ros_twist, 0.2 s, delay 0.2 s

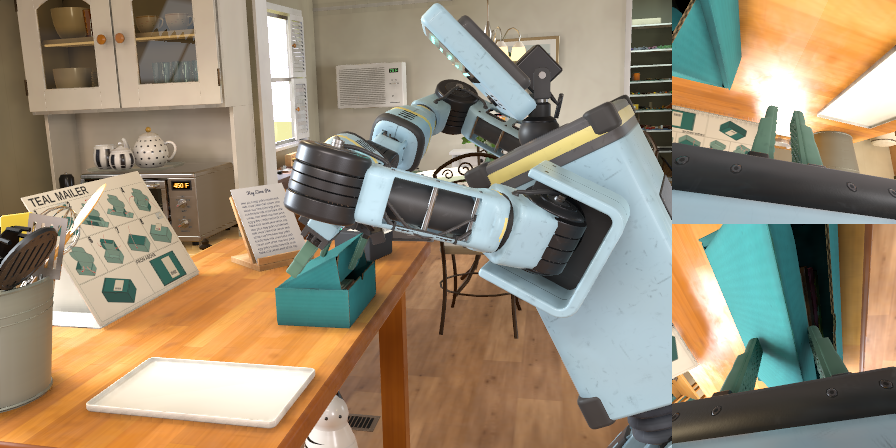R 504 16 1023, 40 7 -91, -90 -16 -41, 52. L 494 208 1050, 59 14 -79, -22 98 1, 16. Base. Camera -121 1285 1365, 44 -88 -19, -90 -43 -5

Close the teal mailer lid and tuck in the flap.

right_twist: {linear: {x: -0.037, y: -0.006, z: -0.028}, angular: {x: -0.10, y: 0.64, z: 0.01}}
right_gripper: {position: 0.072}
left_twist: {linear: {x: 0.000, y: 0.000, z: 0.000}, angular: {x: 0.00, y: 0.00, z: 0.00}}
left_gripper: {position: 0.016}
cmd_vel: {linear: {x: 0.000, y: 0.000}, angular: {z: 0.00}}
